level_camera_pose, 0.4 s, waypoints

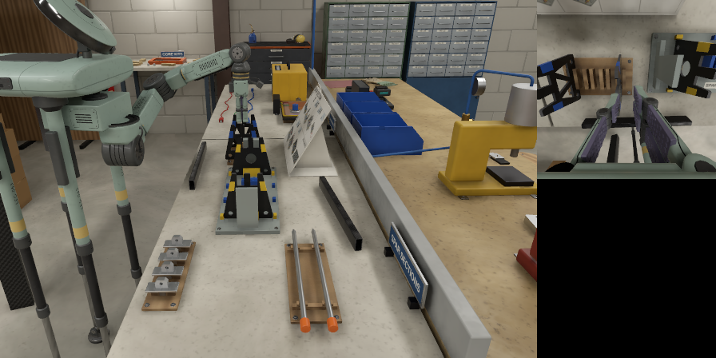R -107 444 1587, 0 100 -1, 1 -1 -100, 22. Base. Camera 643, 0 41 91, 100 1 0
R473611647500600499501499400022 B500500500

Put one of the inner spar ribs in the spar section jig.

R472611651500600499501499400022
